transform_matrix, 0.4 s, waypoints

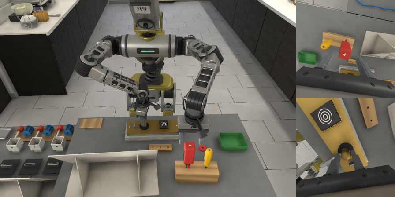R 329 -13 93, 0 -1 -100, 99 -15 0, 34. L 603 210 261, 0 0 -100, 3 -100 0, 66. Base. Camera 1195 113 948, -78 -9 -62, -9 100 -3
right matrix: 0.154 0.988 -0.003 0.329 0.988 -0.154 -0.006 -0.013 -0.007 -0.002 -1.000 0.093; gripper: 0.034
left matrix: 0.999 0.032 -0.004 0.603 0.032 -0.999 0.000 0.210 -0.004 0.000 -1.000 0.261; gripper: 0.066
base: 0.000 0.000 0.000

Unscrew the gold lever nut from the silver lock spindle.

right matrix: 0.268 0.963 -0.006 0.329 0.963 -0.268 -0.004 -0.013 -0.006 -0.004 -1.000 0.093
left matrix: 0.999 0.032 -0.004 0.603 0.032 -0.999 0.000 0.210 -0.004 -0.001 -1.000 0.261
